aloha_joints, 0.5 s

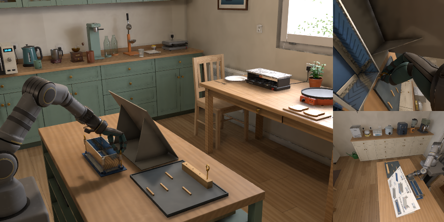R joints -16 36 24 97 -79 54 79, 535 184 93, 8 -41 -91, 100 2 8, 5, tips 12 28 105, 17 45 106, 4 45 106. Torso joints 577. Base. Camera 66 -1125 716, 45 84 -31, 87 -48 -4
[-0.279, 0.631, 0.417, 1.691, -1.387, 0.935, 1.378, 0.06, 0.012, 0.028, 0.105, 0.017, 0.045, 0.106, 0.004, 0.045, 0.106, 0.577, 0.000, 0.000, 0.000]

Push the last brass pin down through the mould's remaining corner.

[-0.279, 0.631, 0.417, 1.690, -1.387, 0.935, 1.378, 0.41, 0.012, 0.016, 0.105, 0.017, 0.062, 0.105, 0.004, 0.062, 0.106, 0.577, 0.000, 0.000, 0.000]
